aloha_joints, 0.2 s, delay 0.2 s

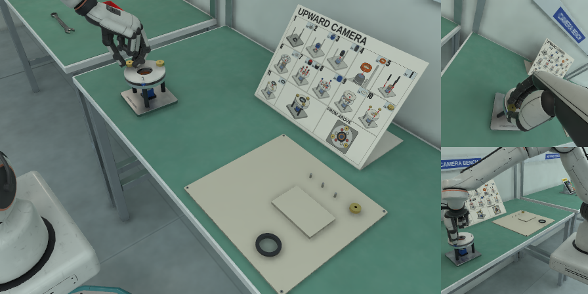R joints -50 30 90 -62 70 82, 567 401 122, 0 0 -100, 87 -49 0, 16, tips 21 48 176, 34 85 179, 9 86 178, -14 61 80, -31 59 72. Torso joints 503. Camera 101 -565 720, 48 56 -68, 76 -65 0
[-0.864, 0.516, 1.578, -1.086, 1.224, 1.427, 0.12, 0.021, 0.048, 0.176, 0.034, 0.085, 0.179, 0.009, 0.086, 0.178, -0.014, 0.061, 0.080, -0.031, 0.059, 0.072, 0.503]

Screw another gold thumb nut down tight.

[-0.869, 0.794, 1.124, -1.177, 1.912, 1.549, 0.01, 0.023, 0.058, 0.173, 0.033, 0.077, 0.176, 0.009, 0.081, 0.176, -0.015, 0.060, 0.080, -0.030, 0.059, 0.073, 0.503]
